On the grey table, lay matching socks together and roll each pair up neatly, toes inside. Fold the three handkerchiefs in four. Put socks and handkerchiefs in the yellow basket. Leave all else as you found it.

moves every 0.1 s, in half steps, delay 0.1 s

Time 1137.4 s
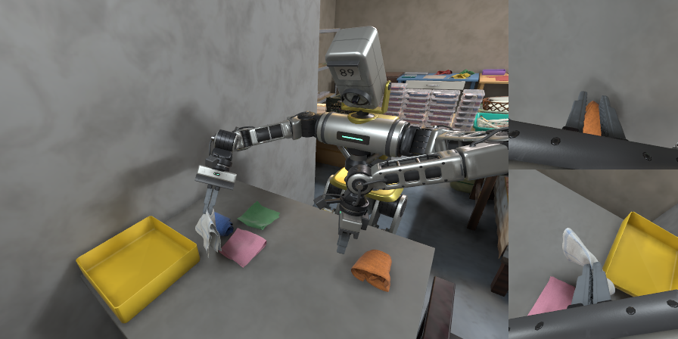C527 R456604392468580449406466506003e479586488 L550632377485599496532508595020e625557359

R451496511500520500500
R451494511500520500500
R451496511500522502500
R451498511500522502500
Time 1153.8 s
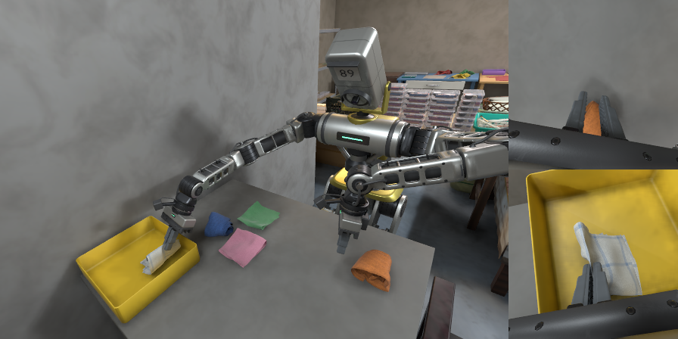C527 R417641398454581463426488566003e485597476 L550632377485599496532508594020e625557359

R513518489503496494500
R515520489500496496500
R513522491500496496500
R513520491
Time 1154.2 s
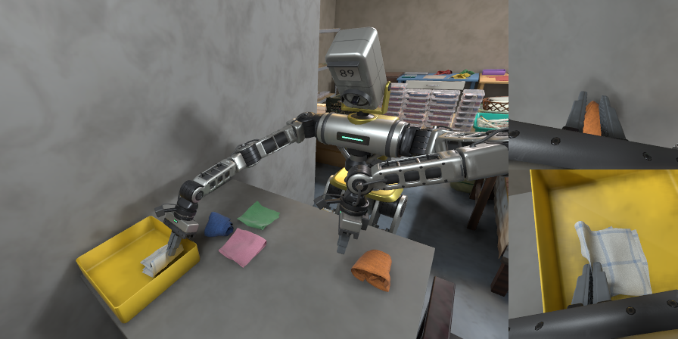C527 R420646396458583464423489563003e486597473 L551632377485599496532508594020e625557359

R511514493500498496500
R506510497
R502504498
hold
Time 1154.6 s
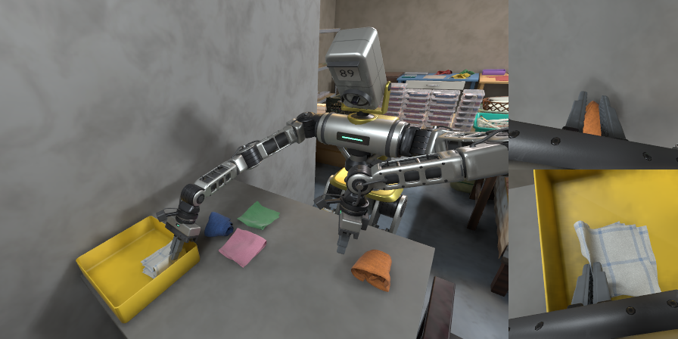C527 R422648394461584463422491562003e487598472 L550632377485599496532508594020e625557359

hold
hold
R498496502
R496492504
R489486507
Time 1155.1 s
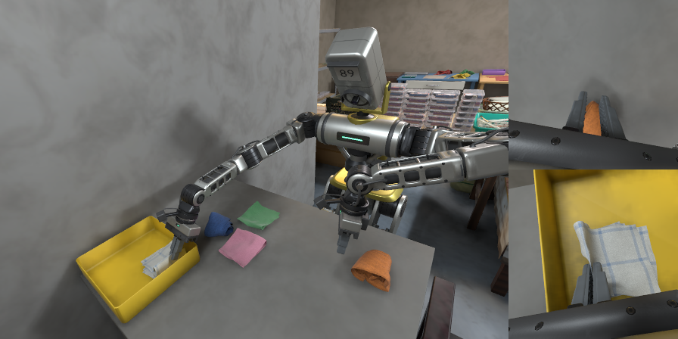C527 R421648394461584463422491562003e487598471 L550632377485599496532508595020e625557359

R485482509502500502500
R483478510504502504500
R483478508
R483478510502502502500
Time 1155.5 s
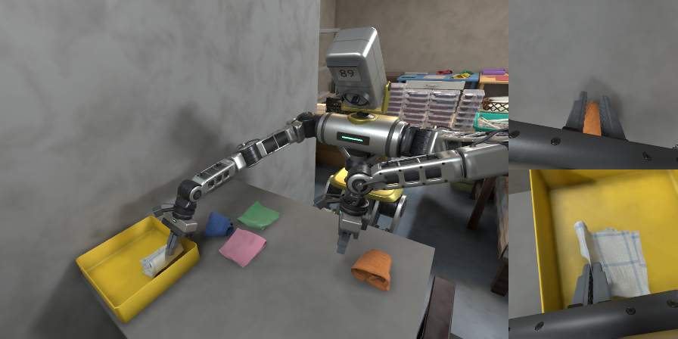C527 R418644396459584465423488563003e487596471 L550632377485599496532508595020e625557359

R485480509502500502500
R489484507502500502500
R494490503
hold
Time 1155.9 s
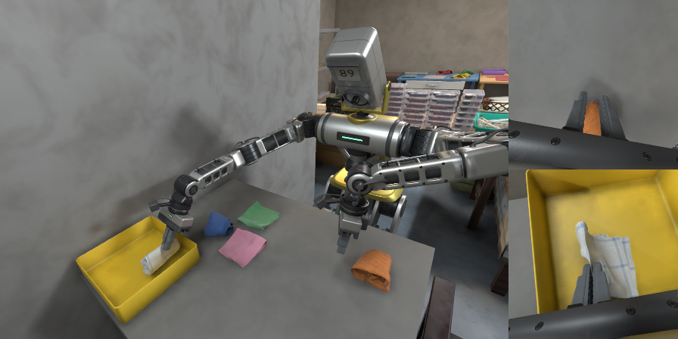C527 R416640398458584466423487563003e487594471 L551632377485599496532508595020e625557359

hold
hold
R500500500502500500500
hold
hold
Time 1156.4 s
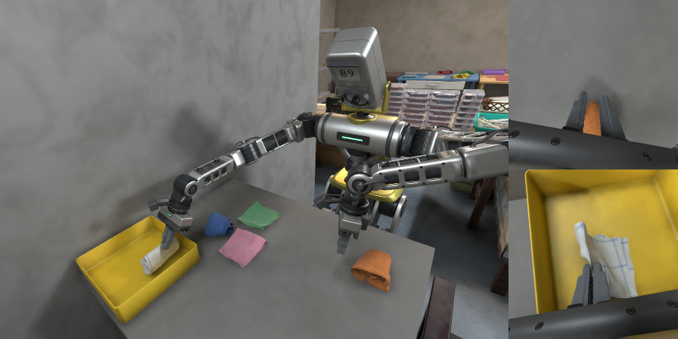C527 R415640398458584466423487563003e487593470 L550632377485599496532508595020e625557359

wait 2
R498500504 L498500500 B500500501
B500500503
R497500506500502500500 L498500502 B500500505
R497500506 L496500504500502500500 B500500506
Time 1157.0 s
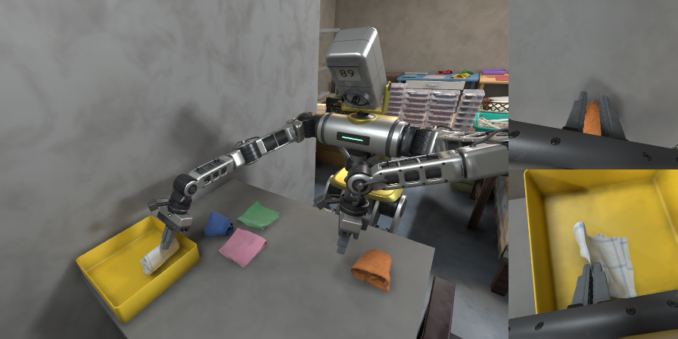C527 R415640398458584466423486562003e487593470 L551632377485599496531508595020e625557359

R495500512500502500500 L494500503 B500500508
R492500517 L491500505500502500500 B500500510
R492500521500504500500 L489500505500504500500 B500500511
R492500523 L487500507500504500500 B500500512
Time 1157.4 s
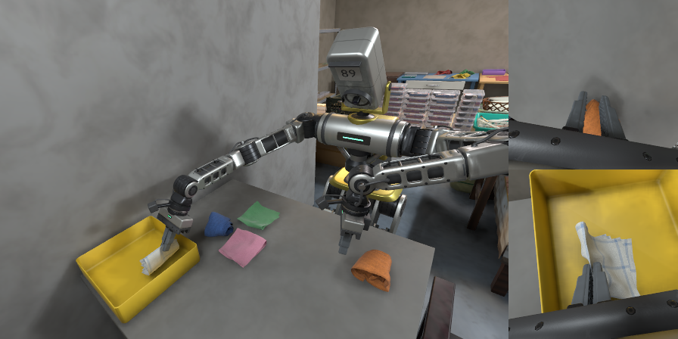C527 R416640396458584466423486562003e486594470 L551632377485599496530509595020e627557360

R489500527500504500500 L485500507500504500500 B500500514
R487500531500504500500 L483500508500504500500 B500500516
R485500535500506500500 L481500510500506500500 B500500517
R482500538500506500500 L479500510500506500500 B500500518
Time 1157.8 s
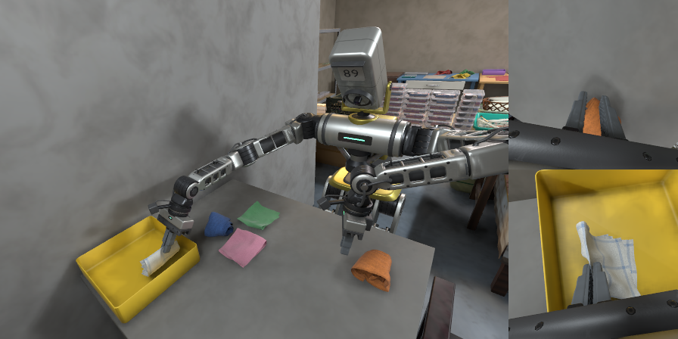C527 R417640394458584466422486561003e483595470 L552632376485599496530509595020e628557362

R482502542500506500500e484498541 L477500510500506500500 B500500519
R481500546500506500500 L477500512500508500500 B500500521
R479498548500508500500 L475500514500508500500 B500500522
R477500550500508500500 L473500513500508500500 B500500522
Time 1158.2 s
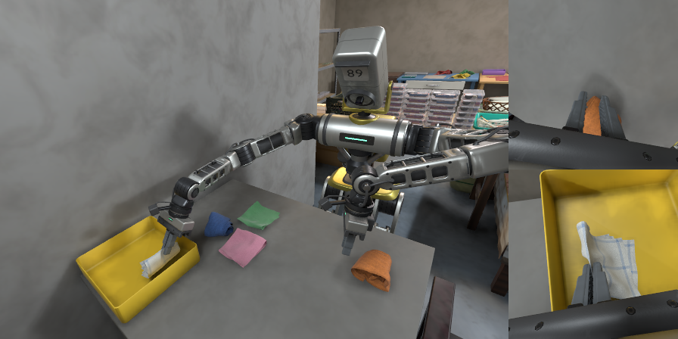C527 R418640393458584465422486560003e480595472 L553632376485599496529508595020e630558364

R477502554500508500500 L470500515500508500500 B500500522
R474502558500508500500 L468500515500508500500e467496507 B500500523
R474500558500510500500 L468500515500508500500 B500500524
R474500558500510498500 L468500515500510502500 B500500525
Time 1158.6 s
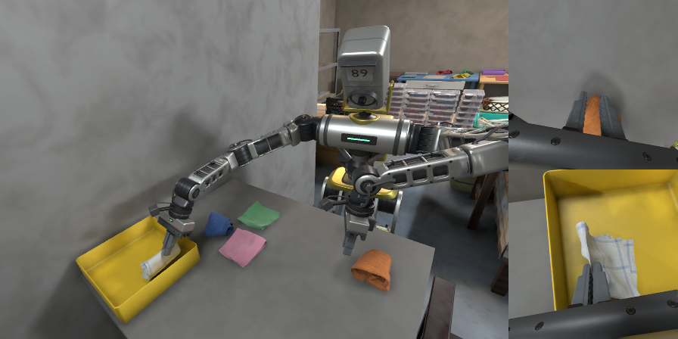C527 R418640391458584465421486560003e477596473 L554632376485599496528508596020e631558367

R474500560500510500500 L468500515500510502500 B500500525
R474498562500508500500 L466500515500510500500 B500500525
R472500564500510500500 L466500517500510500500 B500500525
R472500562500510500500 L466500517500510500500 B500500524
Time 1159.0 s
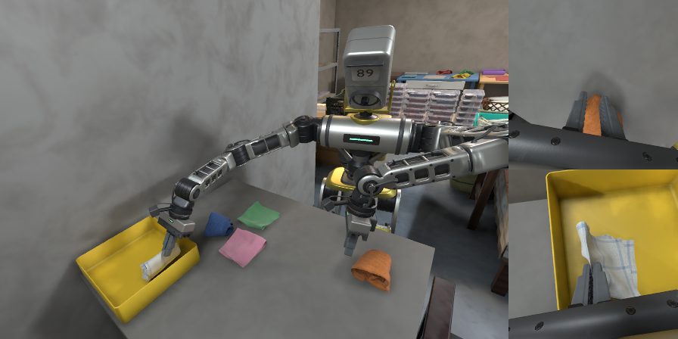C527 R419640390459584465421486560003e475596474 L555632375485599496528508596020e632558370

R472500562500510500500 L466500517500510500500 B500500524
R472500564500510500500 L466500519500510500500 B500500524
R474500562500510500500 L466500517500508500500e467496509 B500500524
R474500560500508500500 L468500515500508500500 B500500523
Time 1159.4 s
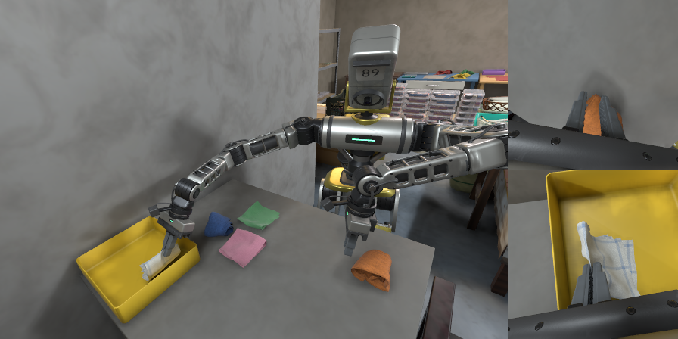C527 R418640391458584465421486560003e473596475 L555632375485599496528508596020e633560373

R472500560500508498500 L468500515500510500500 B500500522
R472500560500508498500 L468500515500510500500 B500500521
R474500556500510500500 L468500515500508500500 B500500520
R477500554500510500500 L470500515500508502500 B500500519
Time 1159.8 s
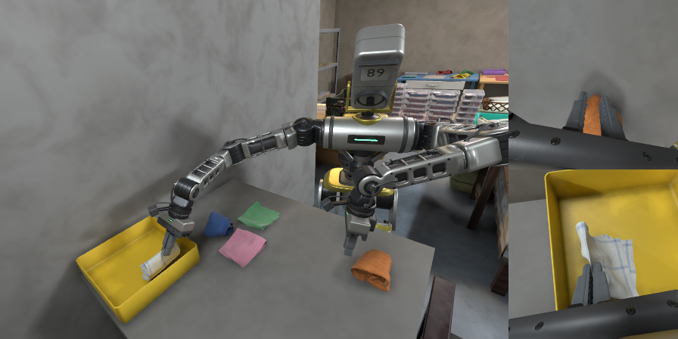C527 R418640391459584465421487560003e471594476 L554632375485599496528508596020e633560376

R479500552500508500500 L471500513500508502500 B500500518
R479500550500506500500 L473500511500508500500 B500500517
R479502546500506500500 L475500512500508500500 B500500516
R480502542500506500500 L477500512500506500500 B500500514
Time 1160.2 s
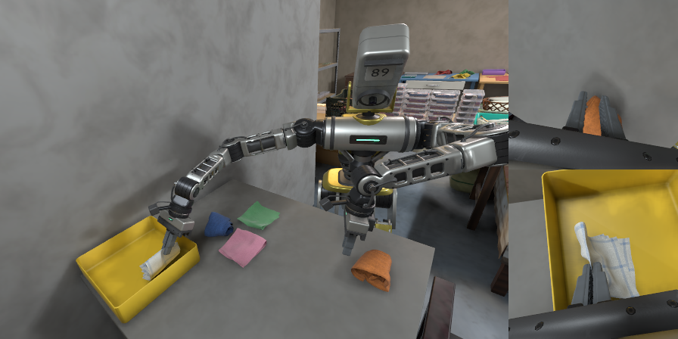C527 R418640392458584465422487561003e470592477 L554632376485599496528509595020e632562379

R482500538502506500500 L479500510500506500500 B500500512
R484498537500506500500 L481500512500506500500 B500500511
R487500533500506500500 L483500508500504500500 B500500510
R487500529500504500500 L485500509500504500500 B500500508
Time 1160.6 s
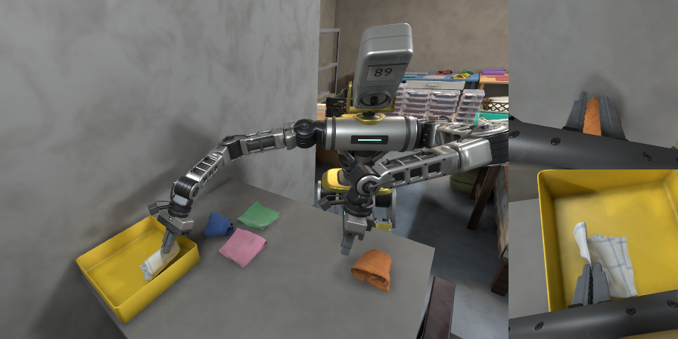C527 R417640394458584465422486561003e470590478 L553632376485599496529508595020e632563381

R489500525500504500500 L485500507500504500500 B500500506
R490500521 L487500505500504500500e487496505 B500500504
R492500517500502500500 L491500505 B500500503
R495500514500502500500 L494500503500502500500
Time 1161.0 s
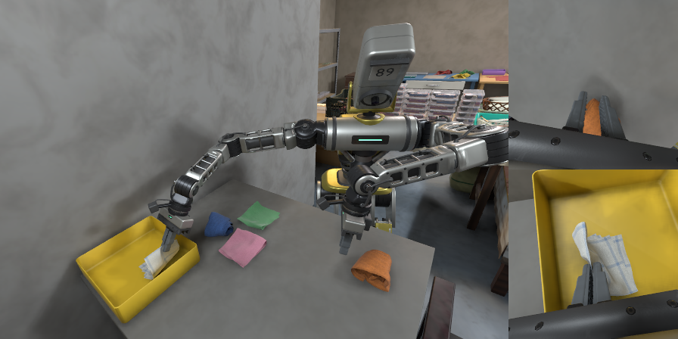C527 R416640396458584466423486562003e470588480 L552632377485599496530508595020e631563383

R497500510 L496500502
R497500508500502500500 L496500502500502500500
hold
hold
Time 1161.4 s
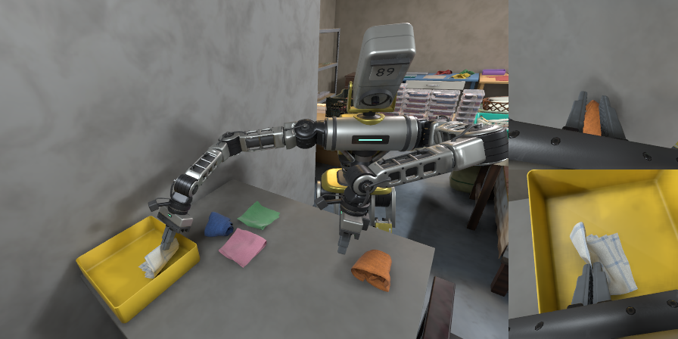C527 R415640398457584466423486563003e470587481 L551632377485599497531508595020e630563383

R500500500
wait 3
R500494500
R500486500500500502500
R498474500500502504500
R494464499
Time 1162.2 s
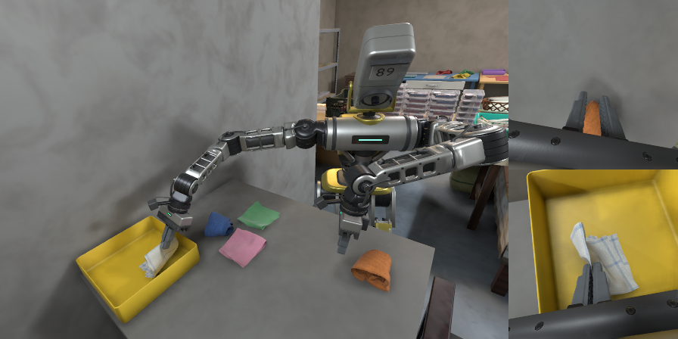C527 R415639398457584466424486563003e470586482 L551632377485599497532508595020e630563383

R492462501500504504500
R492466503500504504500
R492470503500506504500
R489474505500508504500
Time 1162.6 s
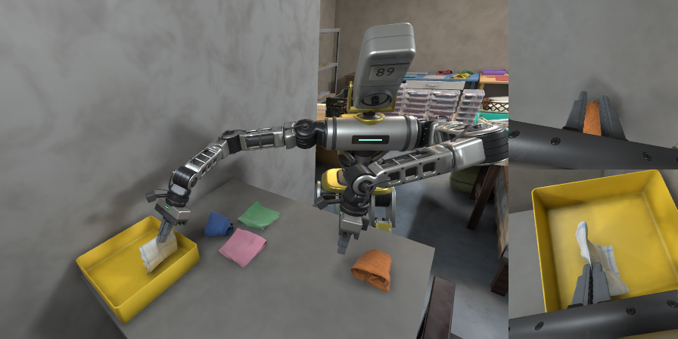C527 R414631398454582467426484565003e469585482 L551632377485599497532508595020e630563383

R485478509499512506500
R479480512497518506500
R472482515496520504500
R470484519496518504500
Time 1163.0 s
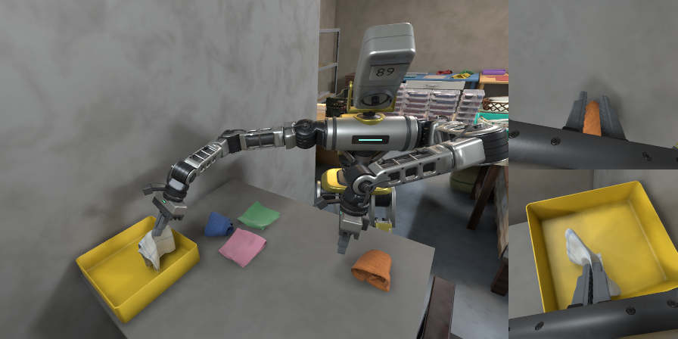C527 R411626400448580471433482572003e469585481 L551632377485599497532508595020e630563383

R470488523498518504500
R470490523498520504500
R470496521498518504500
R472500519498516504500
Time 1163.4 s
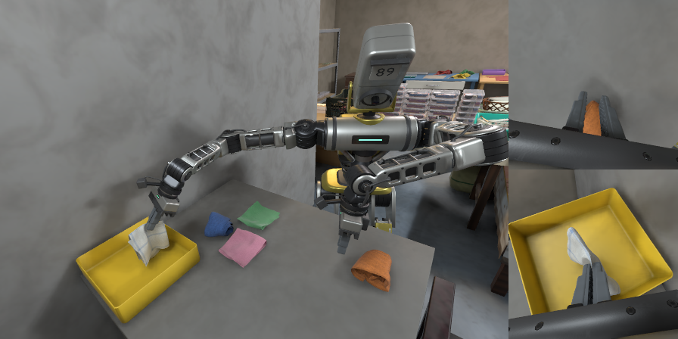C527 R404623404442578477444483581003e469585481 L551632377485599497532508595020e630563383

R474500522500516504500
R474500522500516502500
R474502522500514502500
R472502521500514502500
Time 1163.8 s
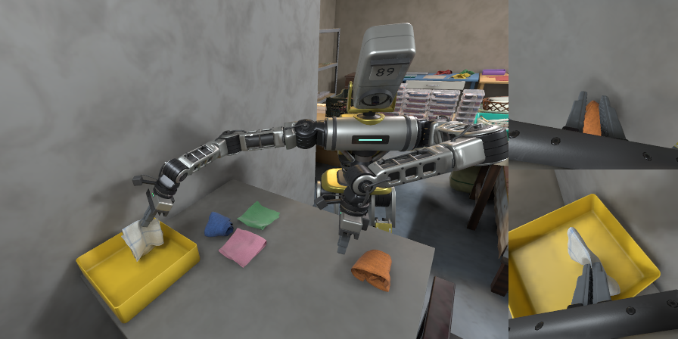C527 R398623409438577483454482587003e469586480 L551632377485599497532508595020e630563383

R472502523498516502500
R474504522498516502500
R480504516500510502500
R487502511500506502500
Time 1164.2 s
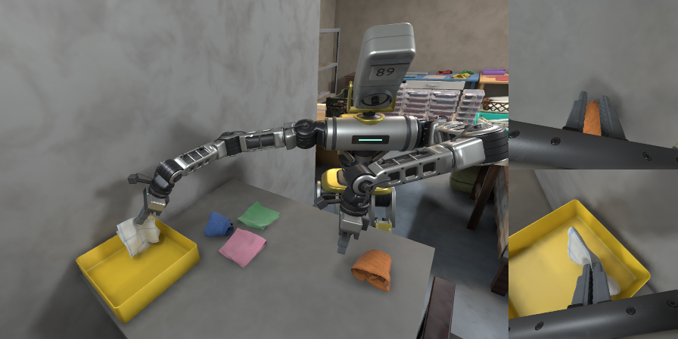C527 R392624414436576489464483592003e469586478 L551632377485599497532508595020e630563383

hold
hold
hold
hold
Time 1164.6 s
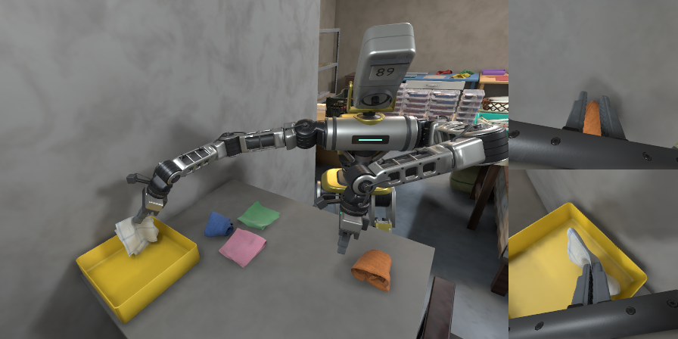C527 R391624415435575491467483593003e469587478 L551632377485599497532508595020e630563383

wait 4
R500504500
R502510498502500500500
R507520495
R509526491504498500500
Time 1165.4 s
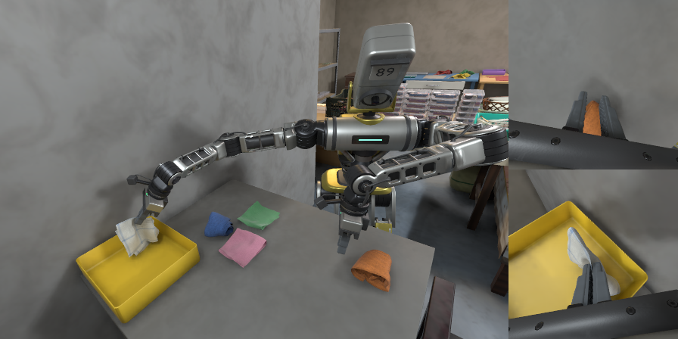C527 R391625415435575491467482593003e469587478 L551632377485599497532508595020e630563383

R511526491506496501500
R515522489506492501500
R519516486508486503500
R521514486510482503500
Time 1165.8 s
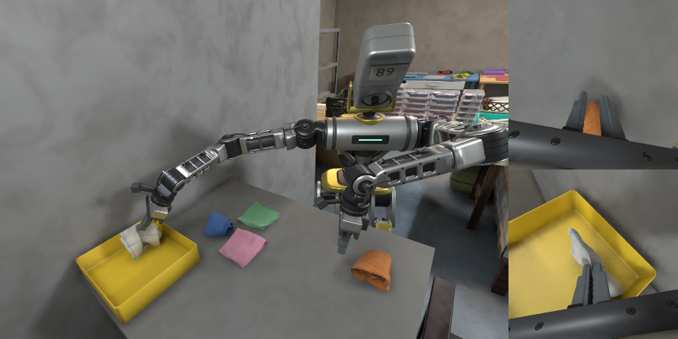C527 R394631412435575491463478590003e470588477 L551632377485599497532508595020e630563383

R524512484512478501500
R524512482512478501500
R524512482510480501500
R524512484510482499500
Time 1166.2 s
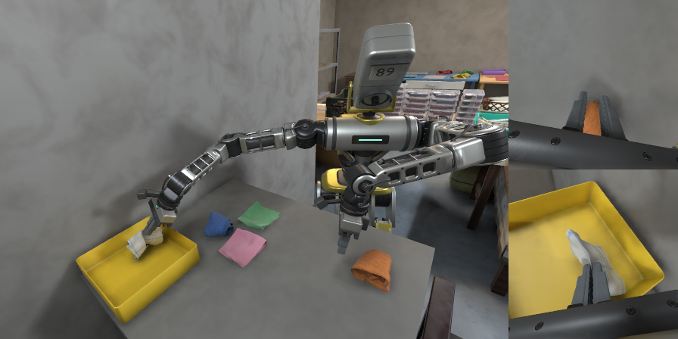C527 R399633409435575488450470581003e470588479 L551632377485599497532508595020e630563383

R522514484510484499500
R522516484510484499500
R522516484510484497500
R521516486508486497500
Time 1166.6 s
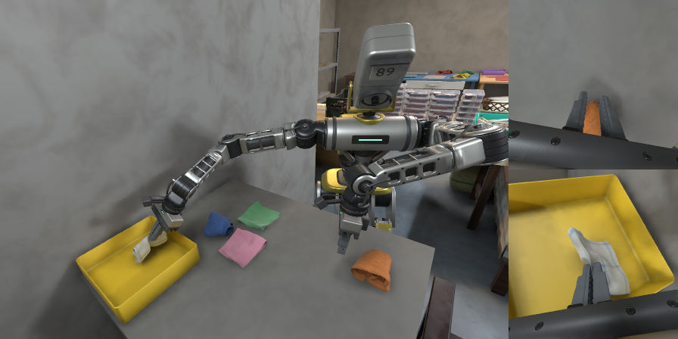C527 R404636406437577485440465572003e470588478 L551632377485599497532508595020e630563383

R519518486507490495500
R519520486507492493500
R519520486505494488500
R519520486505496488500
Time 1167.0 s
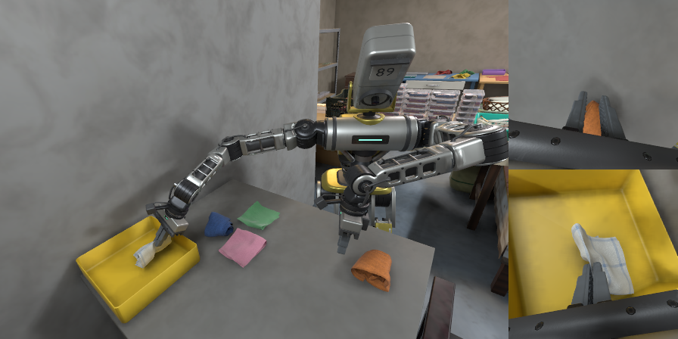C527 R408640402442580485433464565003e470590477 L551632377485599497532508595020e630563383

R517520488505496488500
R515520487503496488500
R511516491503498490500
R507510495
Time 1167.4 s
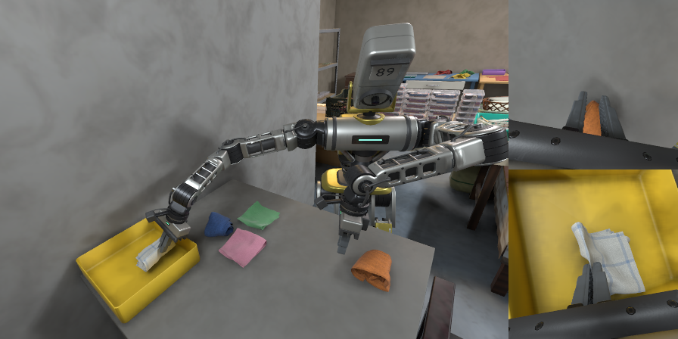C527 R411645400450585486428468562003e470592473 L551632377485599497532508595020e630563383

R504504496500500498500
hold
hold
hold
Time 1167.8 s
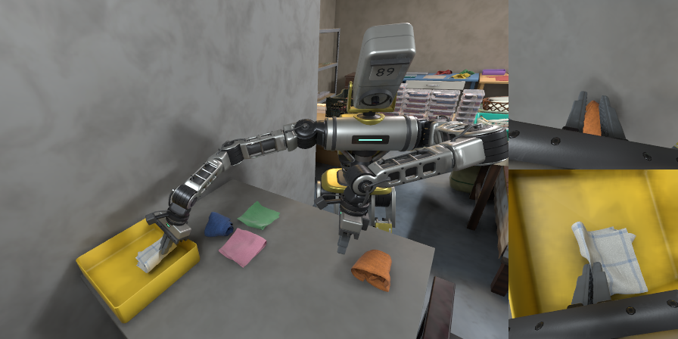C527 R412646399451586486428469562003e470593472 L551632377485599497532508595020e630563383

hold
hold
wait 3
R500502500500500498500
R502506498500500496500
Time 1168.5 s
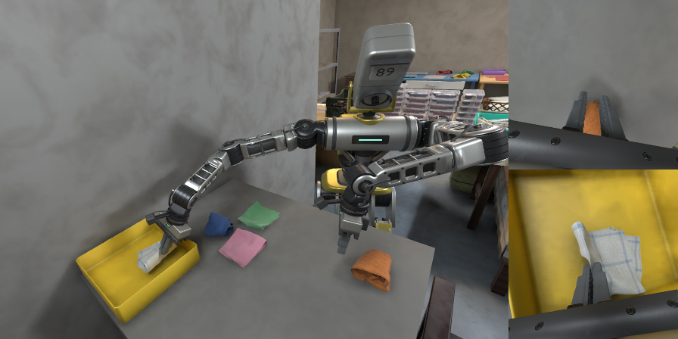C527 R412646399451586486428469562003e470593472 L551632377485599497532508595020e630563383

R507510495501500492500
R511512491501498490500
R513514489501498488500
R513514491501500488500e502500484
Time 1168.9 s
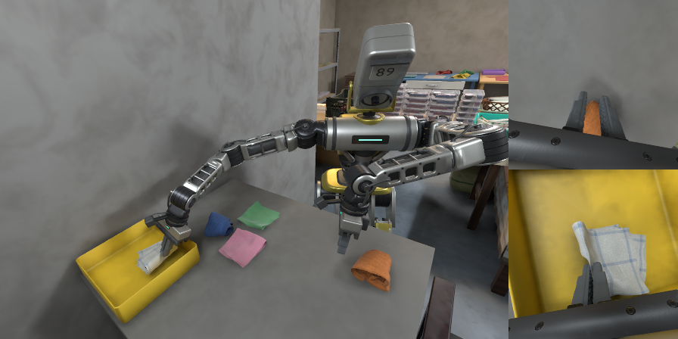C527 R413647399455588487426472562003e471594470 L551632377485599497532508595020e630563383

R513516491501500488500
R511514491499500488500
R511514489499500486500
R511512489499500486500
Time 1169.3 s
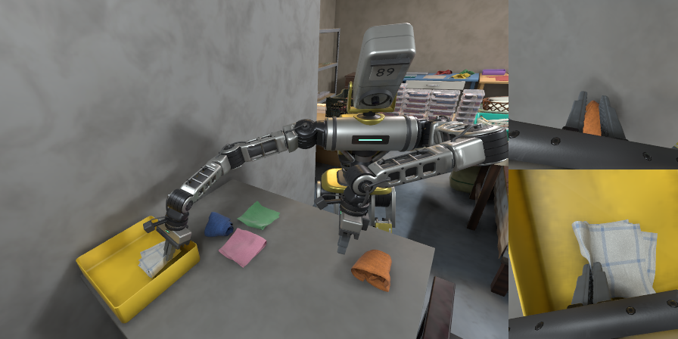C527 R416651396464592487424479561003e471594466 L551632377485599497532508595020e630563383

R511510493501500488500
R506508497501500492500
R502504498
hold
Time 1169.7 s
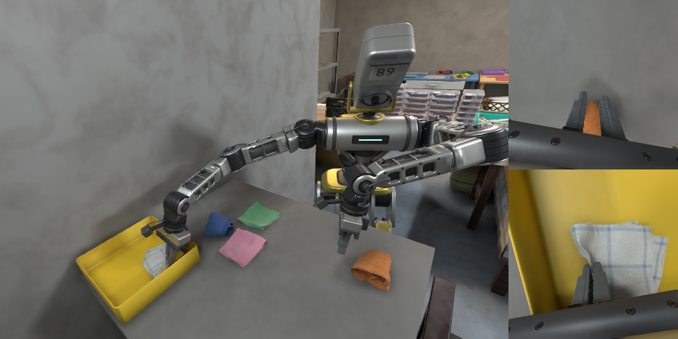C527 R418653395472595487422486561003e472595463 L551632377485599496532508595020e630563383

hold
R500502498
R498502496
R495502491500502502500
R493502489
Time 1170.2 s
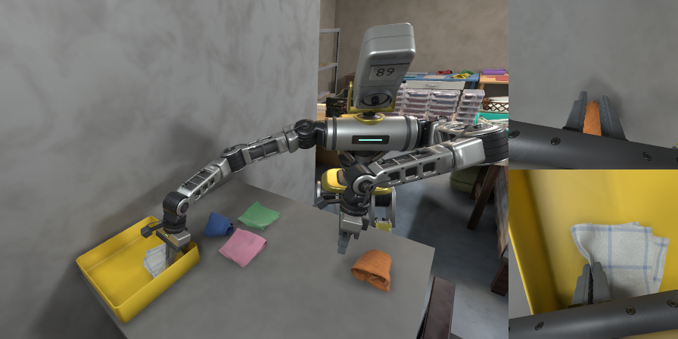C527 R418653394472595487422486561003e472596462 L551632377485599497532508595020e630563383

R491500487500500502500
R491500487
R495500489498500502500
R496500496
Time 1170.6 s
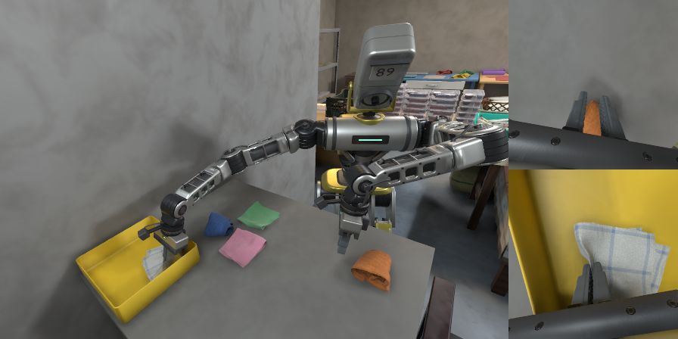C527 R417653392471595487423485562003e473596458 L551632377485599497532508595020e630563383

R498502498500500502500
hold
hold
R500500500
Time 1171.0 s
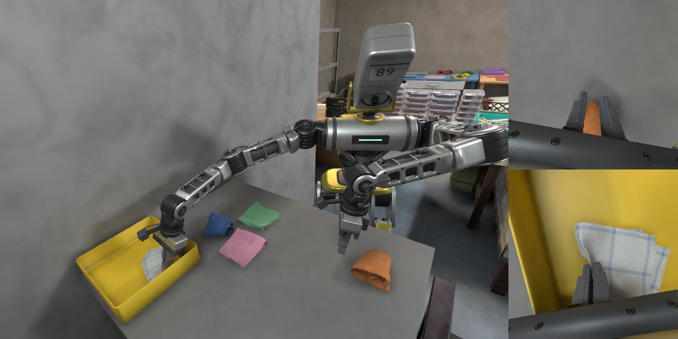C527 R416653391470594487423484562003e473596458 L551632377485599497532508595020e630563383

R500500500500500500517
R502500498
R507500495
R513496489500498498500
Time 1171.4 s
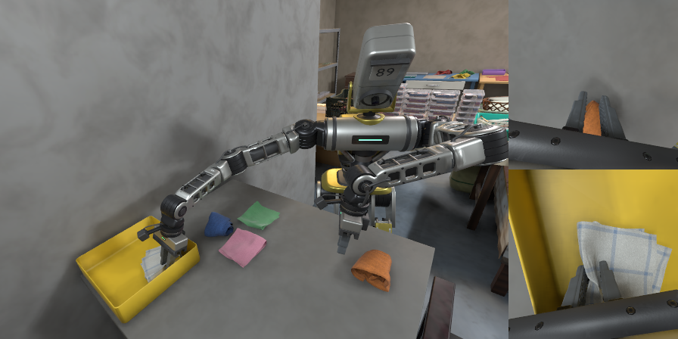C527 R416653391470594487423484562020e473596458 L551632377485599497532508595020e630563383

R520492484
R520486484
R517484488
R511478493498500502500
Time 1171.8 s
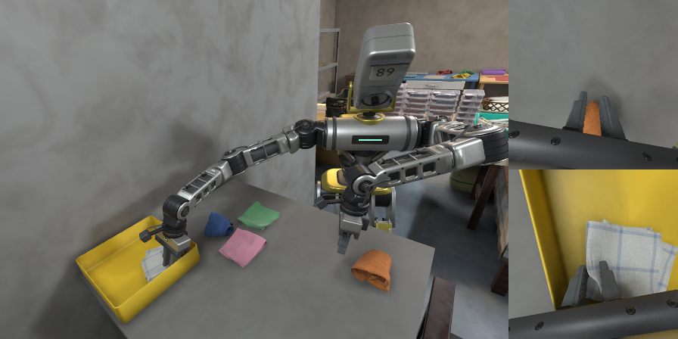C527 R419652388471595486422485561020e473596457 L551632377485599497532508595020e630563383

R504474496496500502500
R502472500496500502500
R502470500494500499500
R502470502494500499500
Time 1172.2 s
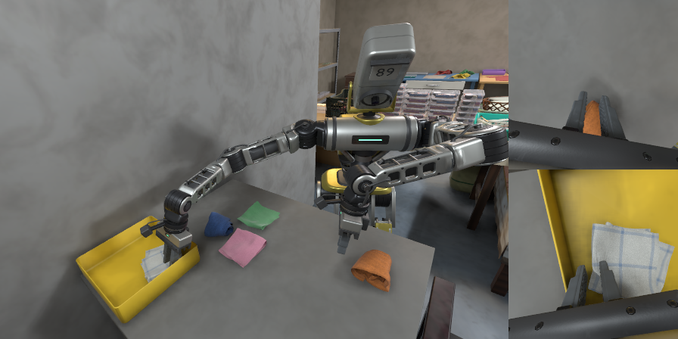C527 R421647387470594485423485561020e473595459 L551632377485599497532508595020e630563383

R499472506494502499500
R497472508494504501500
R497472510494504501500
R497472512494504499500
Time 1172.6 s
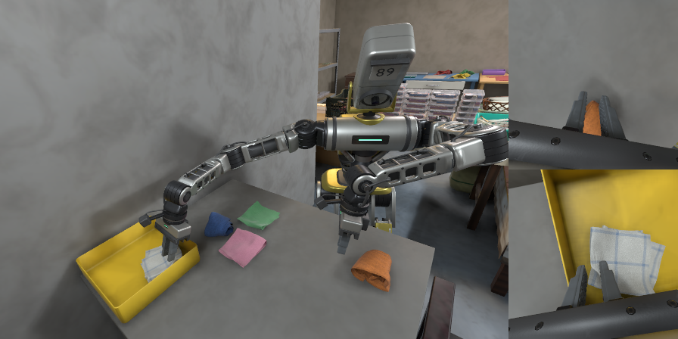C527 R421640388469593480423488563020e471593463 L551632377485599497532508595020e630563383

R495474514494504499500
R495474514494504499500
R499474512494504499500
R501476512494506501500
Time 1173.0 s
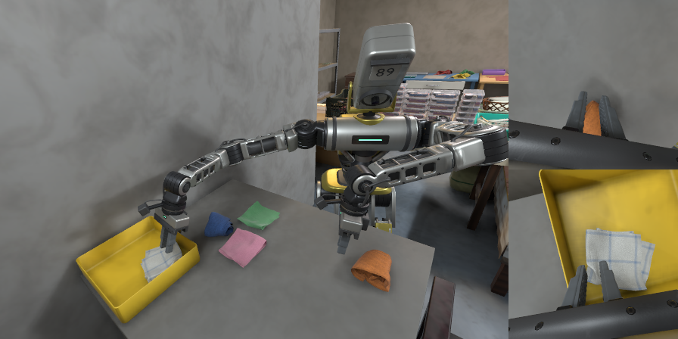C527 R421634391469592477425491566020e470591467 L551632377485599497532508595020e630563383

R503478510494506501500
R505478511496506500500
R509480509496506498500
R511480507496506498500
